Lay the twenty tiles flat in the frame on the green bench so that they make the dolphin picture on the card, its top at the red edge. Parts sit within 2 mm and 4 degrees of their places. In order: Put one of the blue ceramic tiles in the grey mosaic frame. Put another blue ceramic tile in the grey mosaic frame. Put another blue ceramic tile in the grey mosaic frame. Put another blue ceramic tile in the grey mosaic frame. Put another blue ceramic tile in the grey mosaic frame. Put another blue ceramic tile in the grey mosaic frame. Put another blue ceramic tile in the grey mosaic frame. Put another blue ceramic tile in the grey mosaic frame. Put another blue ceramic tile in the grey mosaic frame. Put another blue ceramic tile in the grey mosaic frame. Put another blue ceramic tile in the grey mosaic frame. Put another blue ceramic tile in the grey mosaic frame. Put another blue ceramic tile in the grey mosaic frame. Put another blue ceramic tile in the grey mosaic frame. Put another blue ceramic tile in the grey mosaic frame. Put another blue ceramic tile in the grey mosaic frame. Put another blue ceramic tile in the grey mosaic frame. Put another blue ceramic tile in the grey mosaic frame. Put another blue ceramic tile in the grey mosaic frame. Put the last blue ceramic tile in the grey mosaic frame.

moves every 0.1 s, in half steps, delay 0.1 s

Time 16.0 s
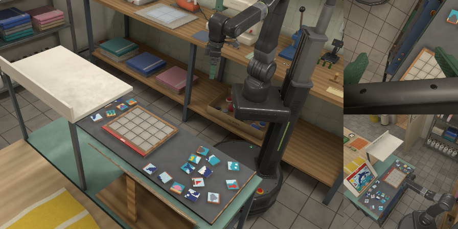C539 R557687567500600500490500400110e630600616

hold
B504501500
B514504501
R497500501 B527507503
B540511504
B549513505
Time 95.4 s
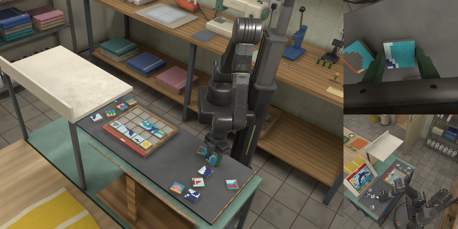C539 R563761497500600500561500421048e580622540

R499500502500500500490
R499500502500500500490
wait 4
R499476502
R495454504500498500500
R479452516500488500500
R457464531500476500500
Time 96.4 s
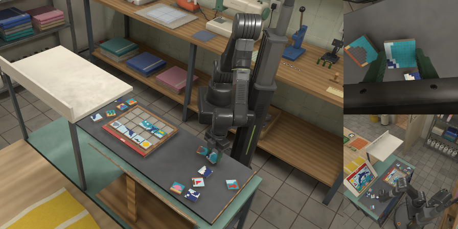C539 R563757497500600500562500421047e580620543

R431476548500462500500
R410482561500450500500
R401486568500446500500
R400490570501446503500
R400492570501444503500
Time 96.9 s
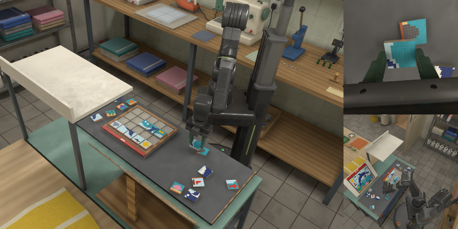C539 R541750512501600500589499454047e569614553

R402492571502444501500
R401494568500444500500
R401498568499444502500
R401500568501444503500
R401500568501444503500
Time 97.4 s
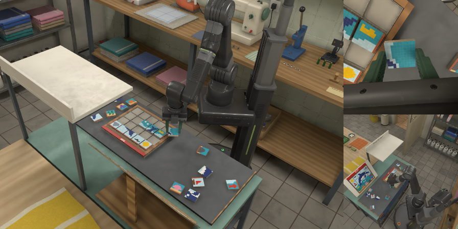C539 R514749530501600499600499505047e555613562

R400502570501444503500
R400504570502444501500
R401506568502444501500
R404510567501446503500
R414512562501452503500
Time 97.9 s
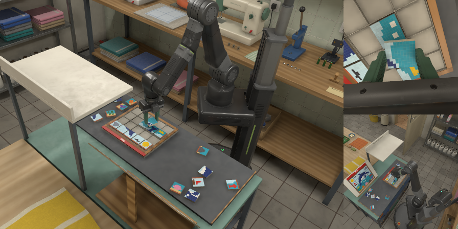C539 R487750548501600500584500554047e539616568

R429512552500460500500
R447514537500470500500
R466516524501480503500
R483510513501490503500
hold
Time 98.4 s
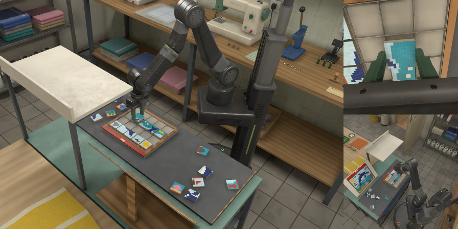C539 R472754558500600500565500576047e526621572

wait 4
R504498500
hold
hold
hold
R502506501
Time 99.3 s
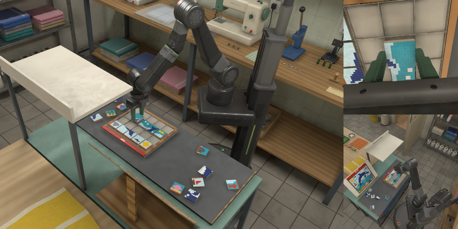C539 R472754558500600500564500577047e525621572

R502514501
R502516501
R502514504
R502510504
R502504501500500500510
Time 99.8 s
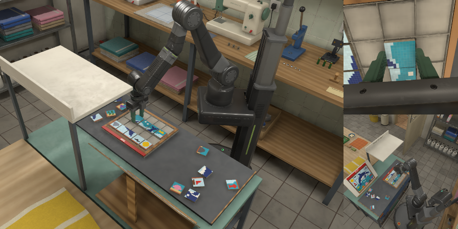C539 R472758558500600500564500577047e523623571

R502500501500500500509
R502498501
hold
hold
hold
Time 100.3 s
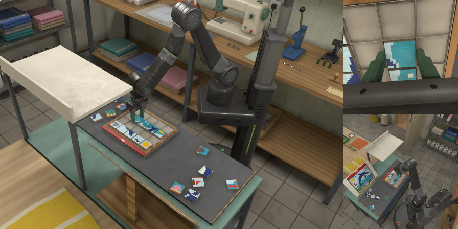C539 R472758558500600500564500577057e523623570

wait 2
R502484501
R505470499500502500500
R522470485500512500500
R543478465500524500500
R568484442500540500500
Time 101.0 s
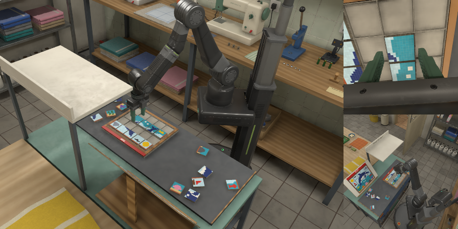C539 R474754557500600500567500574056e527621571

R586488425500554500500
R595488418500558500500
R595490418498558499500
R595492418498558499500
R595494418500560500500
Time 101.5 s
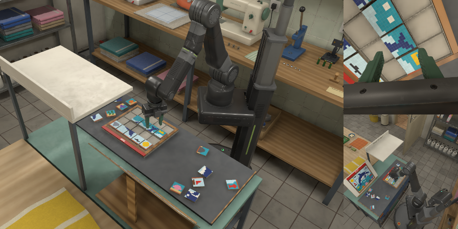C539 R493751539500600501591500541056e542616563

R596494416500560500500
R598494417498558499500
R595496418498558499500
R595498418498558499500
R594500415498560499500
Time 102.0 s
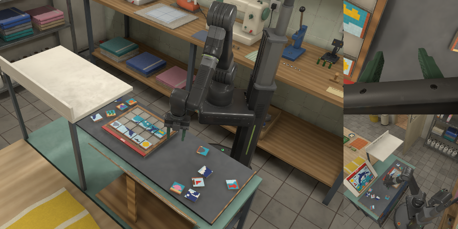C539 R522749515499600501598501481056e558615555

R594502415498560499500
R593504417498558499500
R593504417498558499500
R596504416498558499500
R596506416498560499500
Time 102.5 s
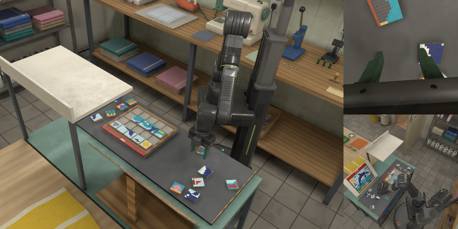C539 R548750492499600501573501432056e572619545

R593508417498560499500
R590510418498558499500
R581512426498550499500
R569512440498542499500
R548514456499532497500
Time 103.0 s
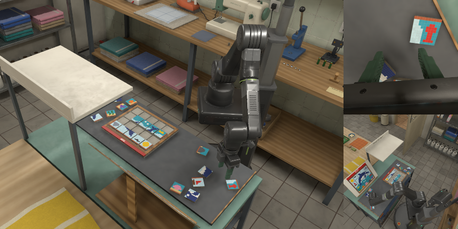C539 R573753470499600501528501404056e585627534

R532516472499522497500
R515510486498510499500
hold
hold
hold
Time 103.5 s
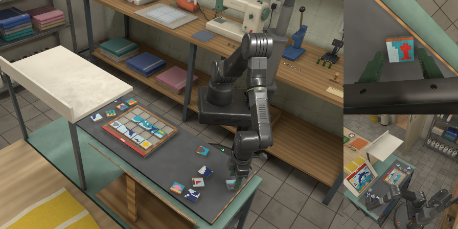C539 R581756463500600500511500401056e589632529

hold
hold
hold
R496498502
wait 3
R499514502
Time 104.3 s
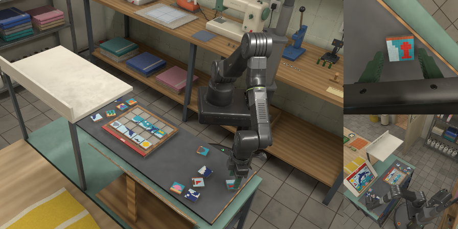C539 R580756463500600500511500401056e589632529

R499528502
R499526502
R499518502
R498510503
R498504503500502500500
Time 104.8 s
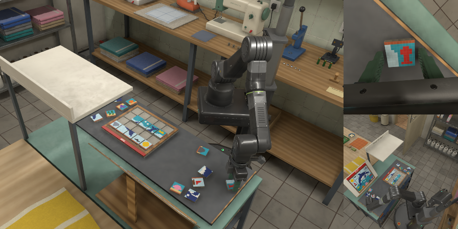C539 R580761463500600500511500401056e589635526

hold
hold
R499498502500500500460
R499498502500500500460
R499498502500500500460
R499498502500500500460
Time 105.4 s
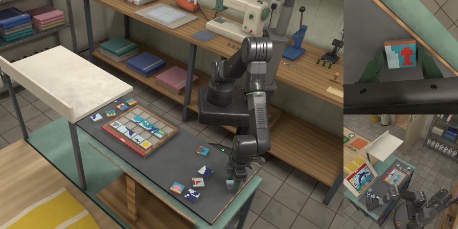C539 R580762463500600500510500401048e589635526

R499498502500500500490
R499498502500500500490
R499498502498500499490
hold
hold
hold
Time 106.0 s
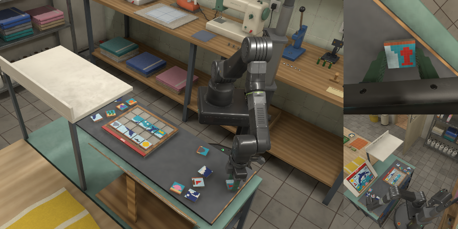C539 R580761463500600500510500401047e589635526

hold
R499476502
R495454504500498500500
R480452519500488500500
R458468538500476500500
R431480560500462500500
R413484577502452501500
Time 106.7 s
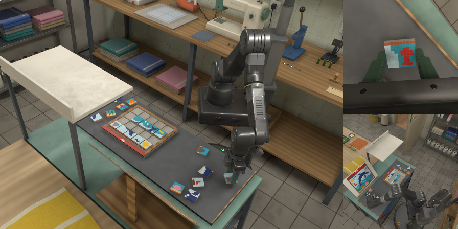C539 R577754466500600500516500401047e587629532

R406488585500448500500
R406490585500448500500
R406490585502446501500
R406492585502446501500
R406494584502446501500
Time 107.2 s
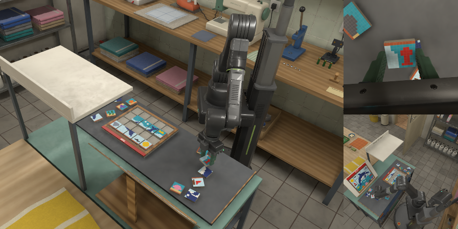C539 R551750489501600500563499422047e573620543

R404494584499446502500
R404494584499446502500
R406496584501446503500
R406498585502446501500
R406498584502448501500
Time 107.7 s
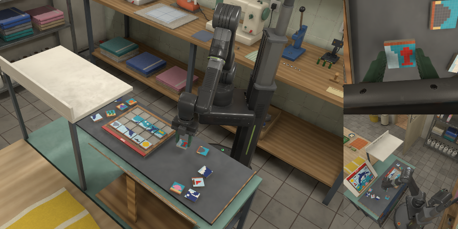C539 R525749511500600499593499463047e560615554

R404500584501448503500
R404502584501446503500
R406502584502446501500
R406502584502446501500
R404504584501446503500
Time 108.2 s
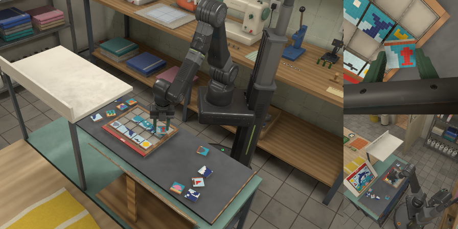C539 R500749534501600500599500512047e545615563

R404506584499446502500
R406508584500446500500
R407508583502448501500
R417508573501454503500
R430510562501460503500
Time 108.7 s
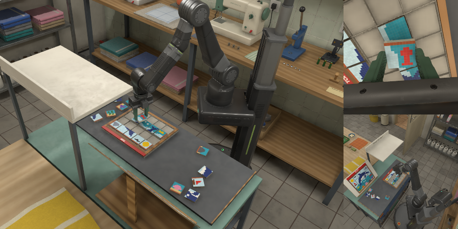C539 R474751556501600499581500559047e528619572

R449512545502470501500
R467512530502480501500
R484508516
hold
R502498501
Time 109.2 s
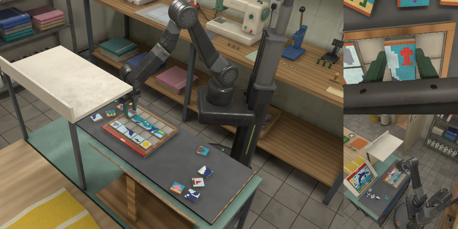C539 R461754567500600500564500577047e519624576

hold
hold
hold
R504498500
hold
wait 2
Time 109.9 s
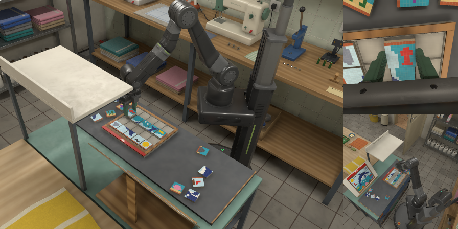C539 R462754567500600500565500576047e520624576

R502506501
R502514501
R502518501
R502516501
R502508501
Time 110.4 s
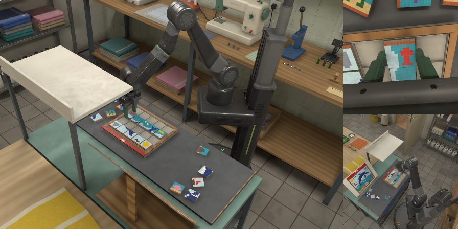C539 R462758567500600500565500576047e518625575

R502502501500500500510
R502500501500500500509
hold
hold
hold
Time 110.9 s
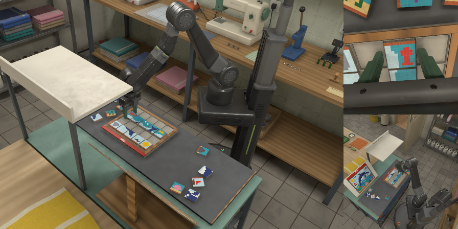C539 R462759567500600500565500576056e517626575

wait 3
R502482501
R504468498499498502500
R518468480499494502500
R537478459500490500500
R557484431500484500500
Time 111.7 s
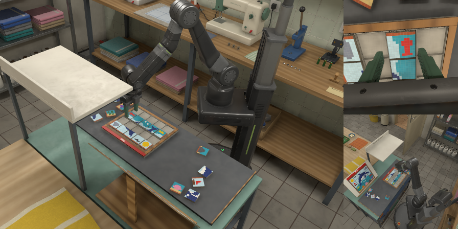C539 R464753563499600500562500578056e521623575

R573486413500480500500
R578488404500478500500
R580490403499478497500
R580492403499478497500
R580492403498478499500
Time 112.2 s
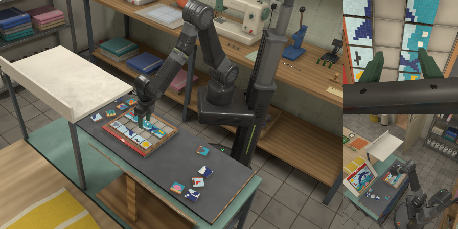C539 R484750539500600501546500589056e534619565

R579494402498478499500
R579496402498478499500
R579500402498478499500
R580500403500478500500
R579502402500478500500
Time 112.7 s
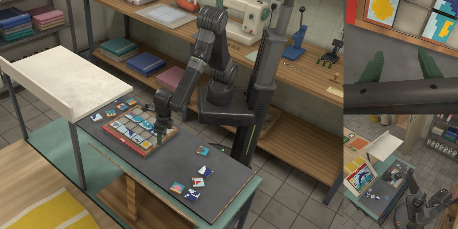C539 R505750512500600500527500596056e547619554

R579504402498478499500
R579504402498478499500
R579504402498478499500
R578508404498478499500
R575510405498478499500
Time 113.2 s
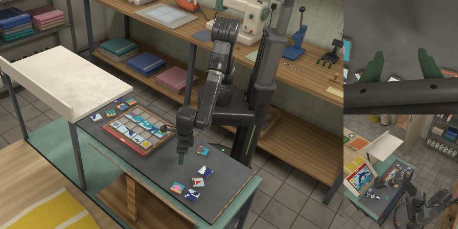C539 R527751485499600500506500600056e560624541

R569512415498480499500
R558512430498484499500
R540514449498488499500
R526516466498492499500
R513510485
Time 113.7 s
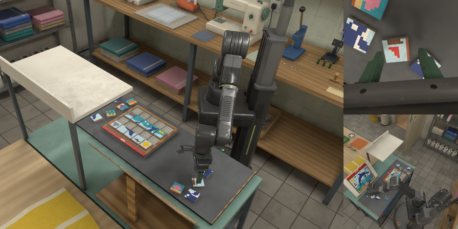C539 R543755466500600500490500600056e569632529

hold
R499498502500500500500
R498500503
R499502502
R499514502
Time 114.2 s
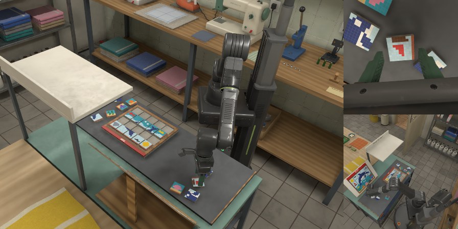C539 R544756465500600500490500599056e569634528

R499526502
R501526503
R501516503
R501508503
R499504502
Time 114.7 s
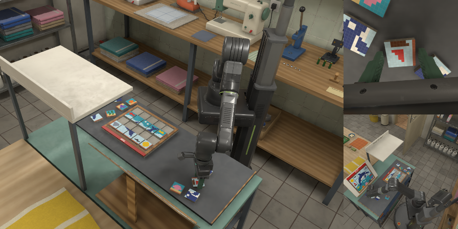C539 R544761465500600500490500599056e569636525

hold
hold
R499498502500500500460
R499498502500500500460
R500498500500500500460
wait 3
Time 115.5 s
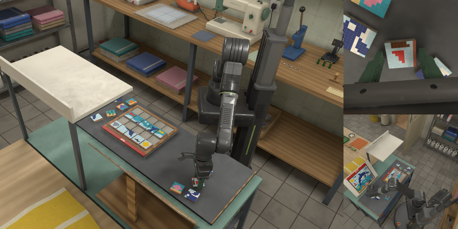C539 R544762464500600500490500599056e569637525

hold
R501500503500500500490
R501500503500500500490
R501498503500500500490
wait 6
R499500502
R498500503
hold
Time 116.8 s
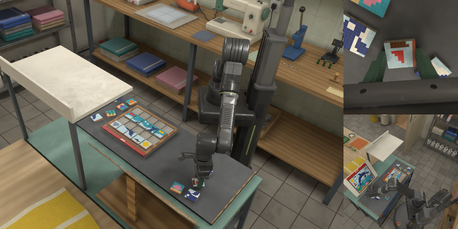C539 R544762465500600500490500599047e569637525

hold
R499498502
hold
R499494502
R499474502
R498454503498502499500
R489454515498516499500
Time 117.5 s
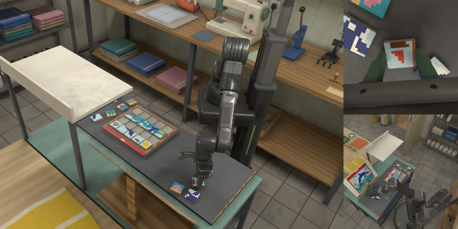C539 R543759465500600500490500599047e569636526

R476464530500532500500
R462476547500550500500
R450484559500566500500
R447488564500572500500
R447488564502574501500
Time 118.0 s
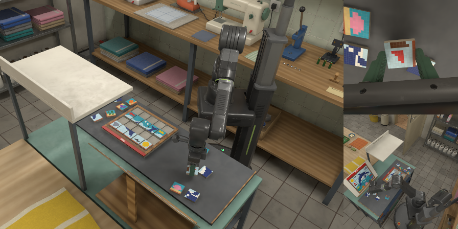C539 R536751474500600499526501597047e565628535

R446490566502574501500
R446492566500572500500
R447494564500572500500
R447496564500574500500
R446500566500574500500
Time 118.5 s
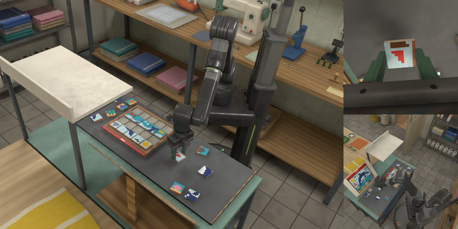C539 R521749491500600500582500557047e558622543

R446500566500572500500
R447502564502572501500
R447504564502572501500
R447506564500574500500
R447508564500572500500
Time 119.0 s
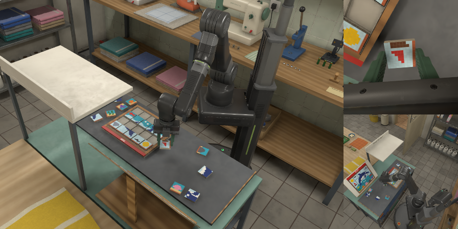C539 R506750508500600500600500491047e549620551

R454510557500564500500
R462512547500552500500
R473514535502538501500
R483514525502526501500
R493508512500514500500
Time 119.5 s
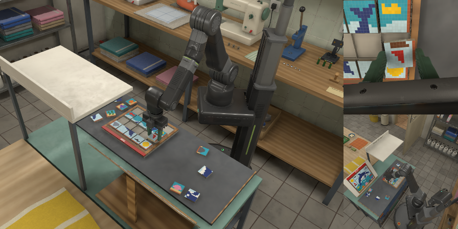C539 R494753522500600500580500441047e541621555

hold
hold
hold
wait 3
R503500502
hold
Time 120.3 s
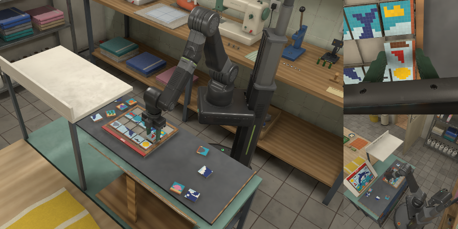C539 R493754523500600500577500436047e539622555

R502498501
hold
R502500501
R501506503
R501514503
R502518501
R502516501
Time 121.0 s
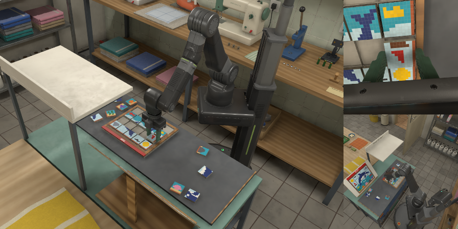C539 R493755523500600500577500436047e539623554

R502508501
R501502503499500502510
R501500503499500502509
hold
hold
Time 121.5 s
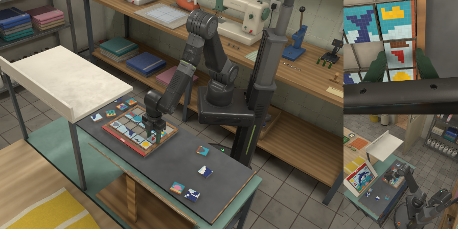C539 R493758523500600500577500436047e538624553

hold
hold
R502498501
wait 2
R502482501
R504468500500496500500
R521466487500484500500
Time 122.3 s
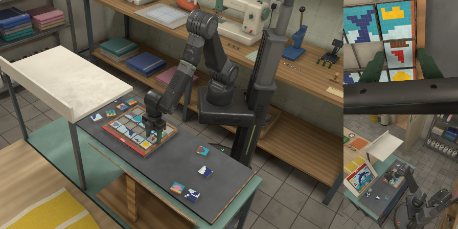C539 R494757523500600500577500436056e539623553

R543472469500468500500
R571478448500450500500
R590484434500434500500
R598488429500428500500
R598492429500428500500
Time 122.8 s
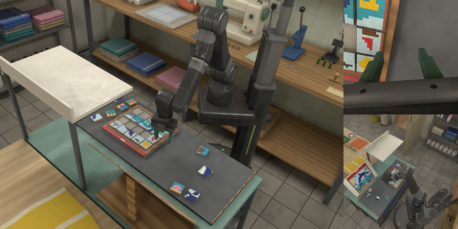C539 R508751513500600500595500468056e550619552

R599496427501428498500
R599500427499426497500
R599504427498426499500
R597508431498430499500
R586512438498438499500
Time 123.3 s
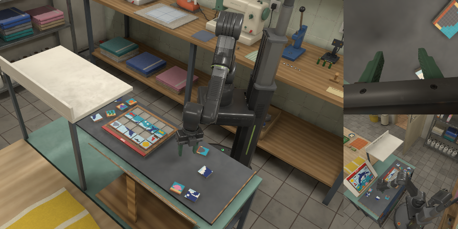C539 R535750493499600500593500536056e565620544

R571516448500446500500
R551520462500460500500
R533522475499474497500
R516514488499488497500
hold
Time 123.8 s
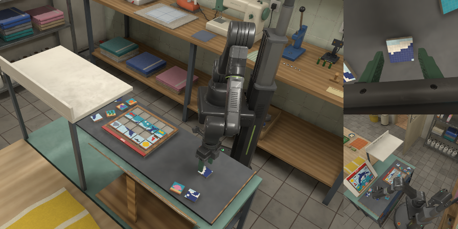C539 R552754480499600501570500572056e574626536

hold
R499500502
hold
hold
hold
R496500502
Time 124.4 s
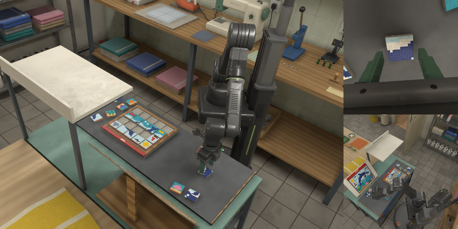C539 R553756479500600500567500574056e574626535

hold
hold
hold
R499512502
R499526502
R499528502
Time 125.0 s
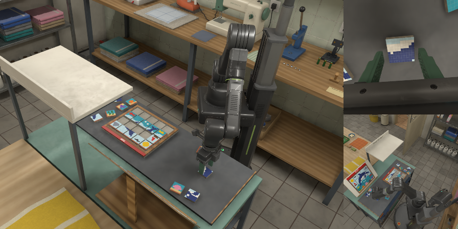C539 R552758479500600500567500574056e574627534

R500518500
R501508503
R501504503
hold
hold
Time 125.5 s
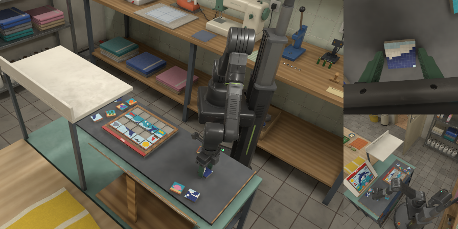C539 R553762479500600500567500574056e574629532

R499498502499500502460
R499498502500500500460
R500498500500500500460
hold
R501500503500500500460
